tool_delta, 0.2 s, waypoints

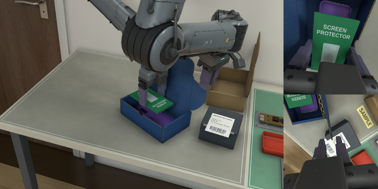R 223 534 852, -8 99 11, 73 -2 68, 24. L 57 642 919, 0 100 0, -74 0 -68, 78. Base. Camera 1540, 2 57 82, 100 -3 0

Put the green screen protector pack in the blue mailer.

R501500500500500500500 L509500500500500500498 B500500500
